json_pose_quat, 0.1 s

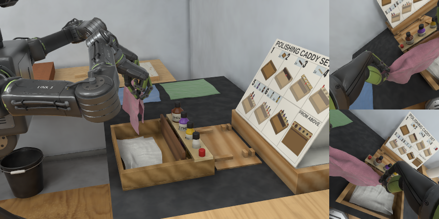R 449 -55 196, 0 6 -100, 100 2 0, 0, tips 12 46 121, 22 45 124, 6 60 123, -10 43 56, -22 42 50. L 446 147 199, 0 -6 -100, -100 -1 0, 0, tips 15 -37 123, 25 -48 125, 5 -55 123, -10 -43 56, -22 -42 51. Base. Camera 332 -1125 591, 18 91 -39, 98 -21 -5
{"right": {"position": [0.449, -0.055, 0.196], "rotation": [0.021, -0.700, -0.714, -0.019], "gripper": 0.000, "thumb": [0.012, 0.046, 0.121], "index": [0.022, 0.045, 0.124], "middle": [0.006, 0.060, 0.123], "ring": [-0.010, 0.043, 0.056], "little": [-0.022, 0.042, 0.050]}, "left": {"position": [0.446, 0.147, 0.199], "rotation": [0.023, 0.709, -0.704, 0.023], "gripper": 0.000, "thumb": [0.015, -0.037, 0.123], "index": [0.025, -0.048, 0.125], "middle": [0.005, -0.055, 0.123], "ring": [-0.010, -0.043, 0.056], "little": [-0.022, -0.042, 0.051]}, "base": [0.000, 0.000, 0.000]}

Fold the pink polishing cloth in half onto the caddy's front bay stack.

{"right": {"position": [0.447, -0.058, 0.197], "rotation": [0.021, -0.700, -0.714, -0.021], "thumb": [0.017, 0.054, 0.118], "index": [0.020, 0.037, 0.120], "middle": [0.006, 0.059, 0.122], "ring": [-0.011, 0.043, 0.056], "little": [-0.022, 0.041, 0.051]}, "left": {"position": [0.443, 0.144, 0.201], "rotation": [0.021, 0.709, -0.704, 0.023], "thumb": [0.017, -0.051, 0.118], "index": [0.021, -0.038, 0.121], "middle": [0.005, -0.052, 0.122], "ring": [-0.010, -0.043, 0.055]}}
